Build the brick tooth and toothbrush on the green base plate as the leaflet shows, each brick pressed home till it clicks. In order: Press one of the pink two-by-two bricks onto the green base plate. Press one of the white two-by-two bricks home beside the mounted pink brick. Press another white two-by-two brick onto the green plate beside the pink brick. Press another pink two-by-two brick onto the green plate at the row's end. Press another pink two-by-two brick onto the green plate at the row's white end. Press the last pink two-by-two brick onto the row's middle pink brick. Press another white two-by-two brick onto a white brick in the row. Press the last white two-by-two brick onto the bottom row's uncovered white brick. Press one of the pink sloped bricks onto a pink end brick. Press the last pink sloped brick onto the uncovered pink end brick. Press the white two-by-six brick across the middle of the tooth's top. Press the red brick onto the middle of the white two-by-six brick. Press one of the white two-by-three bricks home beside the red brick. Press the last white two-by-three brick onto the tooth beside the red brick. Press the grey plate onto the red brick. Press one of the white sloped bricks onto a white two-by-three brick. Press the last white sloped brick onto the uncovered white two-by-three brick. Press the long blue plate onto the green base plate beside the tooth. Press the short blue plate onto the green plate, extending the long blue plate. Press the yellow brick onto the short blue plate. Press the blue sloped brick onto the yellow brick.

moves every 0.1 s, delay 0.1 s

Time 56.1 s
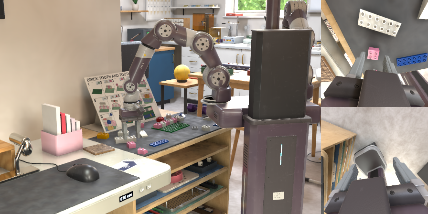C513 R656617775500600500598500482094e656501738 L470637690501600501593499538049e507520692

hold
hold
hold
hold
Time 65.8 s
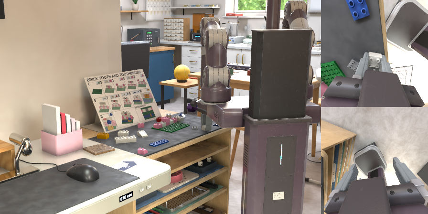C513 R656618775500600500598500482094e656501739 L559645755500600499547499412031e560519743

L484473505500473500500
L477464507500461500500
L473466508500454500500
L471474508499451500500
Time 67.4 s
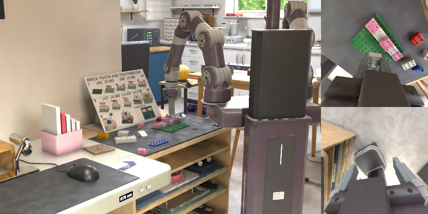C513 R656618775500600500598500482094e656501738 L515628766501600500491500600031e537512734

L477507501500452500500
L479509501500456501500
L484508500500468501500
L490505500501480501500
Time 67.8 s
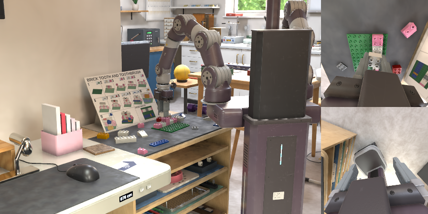C513 R656618775500600500598500482094e656501738 L506631767501600499430501571031e531516736

L496501500501490501500
hold
L501499499500500500500
hold
L500500499
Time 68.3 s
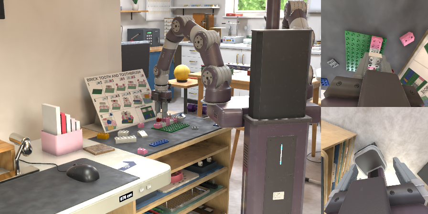C513 R656618775500600500598500482094e656501739 L504632767500600500421500561031e529518736

L501503499
L501506500499501500500
L501508500
L501509500
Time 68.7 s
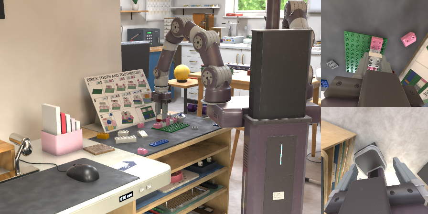C513 R656618775500600500598500482094e656501739 L504634767501600499422501562031e528519737

L501509500
L501506500
L501504499
L501503499
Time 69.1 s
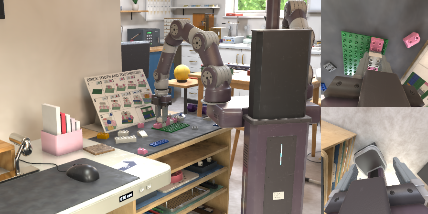C513 R656618775500600500598500482094e656501738 L504638767500600499422501562031e527521739

L501504499
L501507499
L501509499
L501509499500500499500
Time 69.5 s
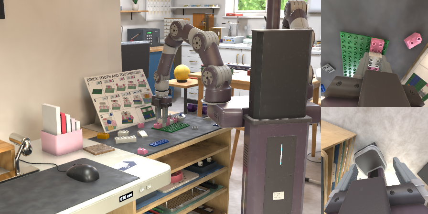C513 R656618775500600500598500482094e656501739 L504640767500600499422501562031e526523740

hold
L501508499
L501504499
L501500499
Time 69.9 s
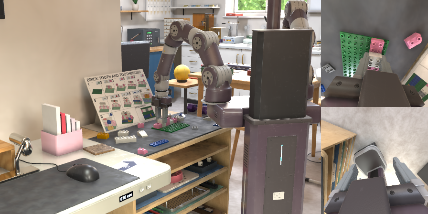C513 R657618775500600500598500482094e656501739 L504640767500600499422501562031e526523740

hold
L501499499
hold
hold
L501499499500500500512
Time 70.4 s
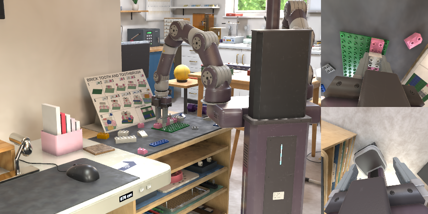C513 R656618775500600500598500482094e656501738 L504640767501600499422501562031e527523740

hold
hold
hold
L500496500
L500489500
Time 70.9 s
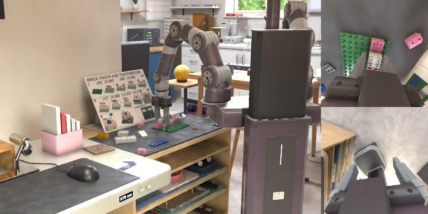C513 R656618775500600500598500482094e656501738 L504640767501600499422501562043e527523740

L502481504500502500500
L504474512500507500500
L506477527500515500500
L509487545500524500500
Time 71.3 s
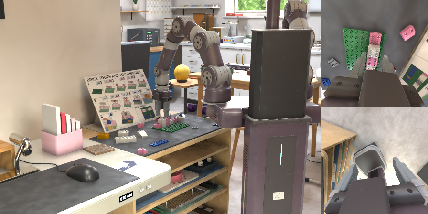C513 R656618775500600500598500482094e656501738 L506630773500600499429501571043e531518739

L512499558500531500505
L514507564501535500500
L514512565501535500500
L514515563501534500500
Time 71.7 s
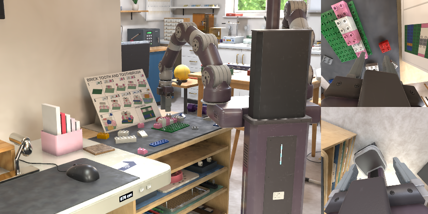C513 R656618775500600500598500482094e656501738 L510631796500600499465501594048e533525750

L512514552502528500500
L508511535502519500500
L504506519502511500500
hold
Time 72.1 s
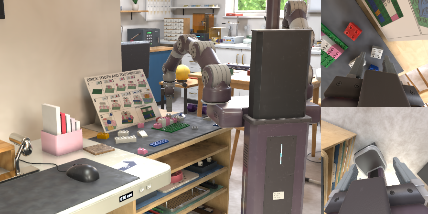C513 R656618775500600500598500482094e656501738 L515637817500600499502501600048e536541763

hold
hold
L499505500
L499511500
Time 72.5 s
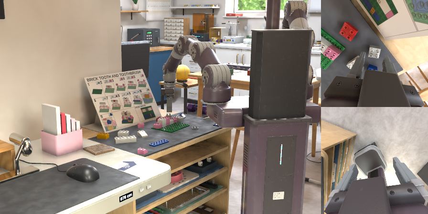C513 R656618775500600500598500482094e656501738 L515637817500600500503500600048e536541763

L499516499
L499518499
L500513499
L501506499501500500472
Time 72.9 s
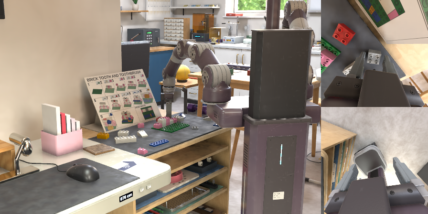C513 R656618775500600500598500482094e656501738 L515645817500600500502500600048e535546764

L501501499
hold
L500499499
L500498499500499500490
L500492497500498500490
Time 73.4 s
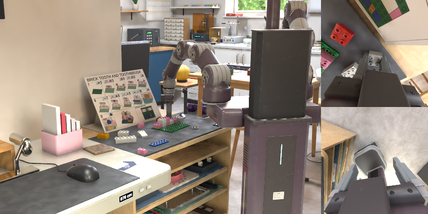C513 R656618775500600500598500482094e656501738 L515646817500600501502499600031e535547764

L500484493500496500500
L501473481499487500500
L501465469499477500500
L501469455499468500500
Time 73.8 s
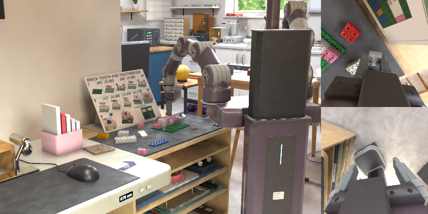C513 R656618775500600500598500482094e656501738 L514639813500600501493499600031e535540761

L501479446499461499500
L501492444499460499500
L502501449498463499500
L502505461498472499500
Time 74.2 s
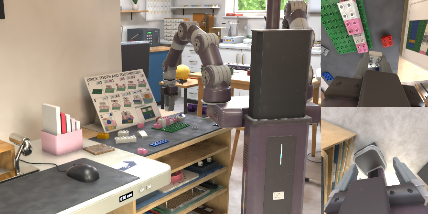C513 R656618775500600500598500482094e656501738 L515630792500600501443499582031e536523748

L501505475499482499500
L500503488499491500500
hold
L501499499500500500500
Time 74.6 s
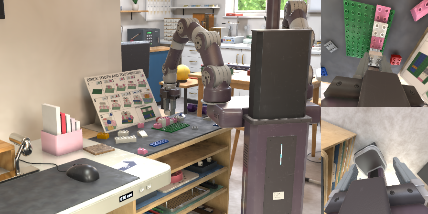C513 R656618775500600500598500482094e656501739 L515632781501600499421501562031e535520744

L501499499
hold
L500500499
L500503499
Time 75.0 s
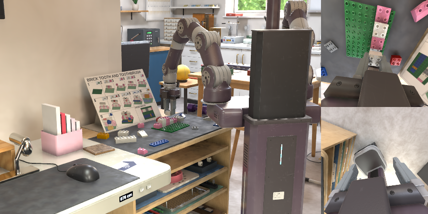C513 R656618775500600500598500482094e656501738 L515632781501600499421501562031e535520744

L501506499
L501508499
L500509499
L500508499
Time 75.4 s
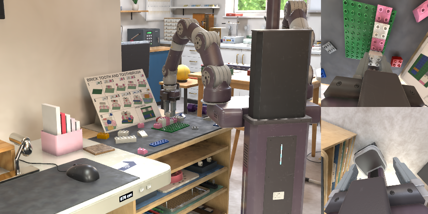C513 R656618775500600500598500482094e656501738 L515635780501600499421501562031e535521745

L500506499
L500504499
L500503499
L500504499
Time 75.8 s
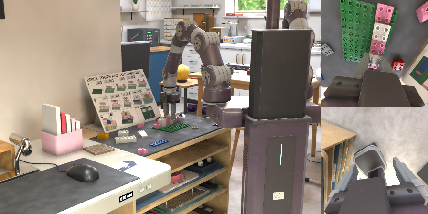C513 R656618775500600500598500482094e656501738 L515638780501600499421501562031e534524746

L500507499
L501508499
L501508499
L501508498500500500500
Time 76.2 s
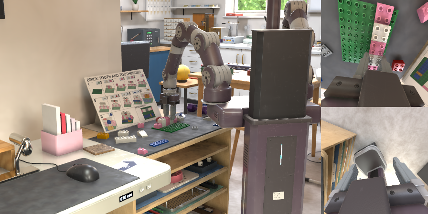C513 R657618775500600500598500482094e656501739 L515639780500600500421500562031e533525747

hold
L500504498
L501500498
hold
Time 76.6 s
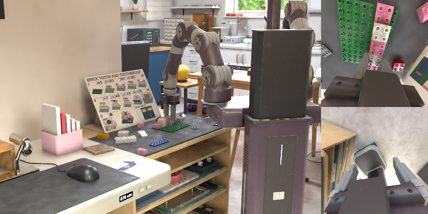C513 R656618775500600500598500482094e656501739 L515639780500600500421500562031e534524747

hold
hold
L500499499500500499512
hold
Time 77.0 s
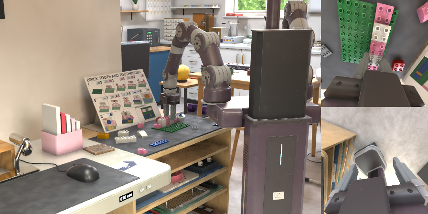C513 R656618775500600500598500482094e656501738 L515639780500600500421500562031e534524746

L500500499500500500500
hold
L501498499
L501492499
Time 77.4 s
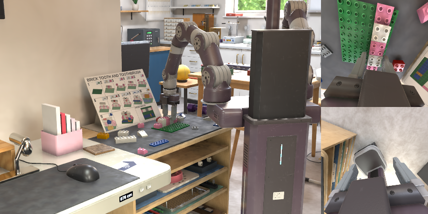C513 R656618775500600500598500482094e656501738 L515639780500600500421500562043e534524746

L500484496
L496474485
L492469472500499500500
L488474455500498500500
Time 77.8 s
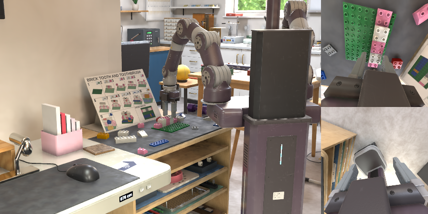C513 R656618775500600500598500482094e656501738 L514633778500600500421500562043e535519742

L485484442499498500500
L483493434499498500500
L482498432499497500505
L482500432
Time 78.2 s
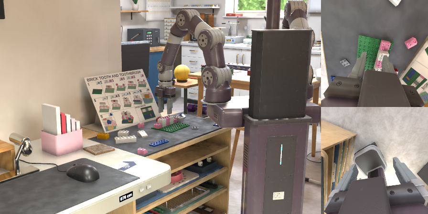C513 R656618775500600500598500482094e656501739 L508626755500600501420500560043e533510727

L482500432498498500500
L483500431498497500500
L483500431499497501500
L482503432499498501500
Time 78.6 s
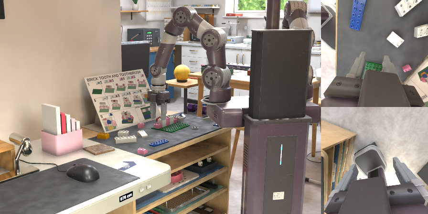C513 R656618775500600500598500482094e656501739 L500626727501600501417500556048e529507711

L483507431498498501500
L483512431498497501500
L483517432498497500500
L484519435
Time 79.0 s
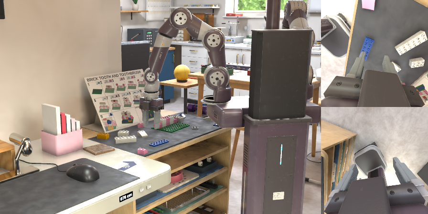C513 R656618775500600500598500482094e656501739 L492629698500600502415499553048e523509696

L485518440497498500500
L489514455
L494508471498499501500
L498503486
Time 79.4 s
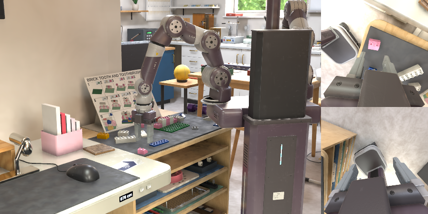C513 R656617775500600500598500482094e656501739 L485637673501600501414500551048e514517680

L499501495
L500500499
hold
hold
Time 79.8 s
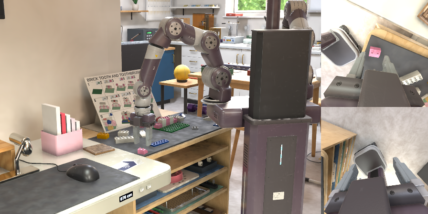C513 R656618775500600500598500482094e656501739 L484637671500600500414500551048e514518680

hold
L501499501
hold
hold
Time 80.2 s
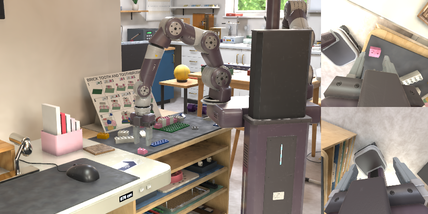C513 R656618775500600500598500482094e656501738 L484637671500600500414500551048e514518680

hold
L501505501
L501511502
L501516501
L501518500
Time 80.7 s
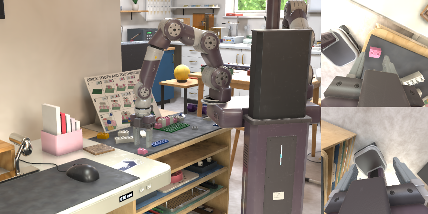C513 R656618775500600500598500482094e656501739 L484640671500600500414500551048e513519680

L501513500
L500506500500500500472
hold
hold
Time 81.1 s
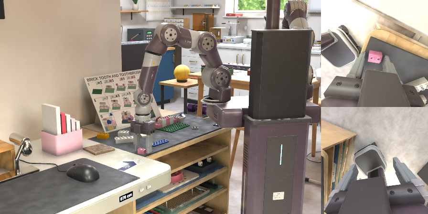C513 R656618775500600500598500482094e656501739 L484646671501600500414500551046e509524679

hold
L501498502500501501490
L502492507500507501490
L503484514500515500500
